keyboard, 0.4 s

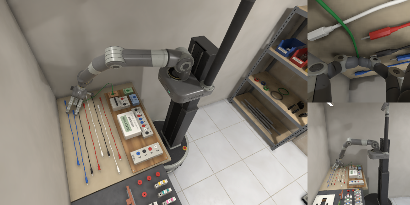R -501 1085 857, -42 91 -7, 3 -6 -100, 0, tips 0 -12 158, 30 122 160, 0 7 161, -30 121 160. Base. Camera 1952, 8 76 64, 99 -11 0

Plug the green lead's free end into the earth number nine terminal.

> r4 thumb 0 1 -1 index 0 -8 7 middle 0 -2 -1 ring 0 -10 7
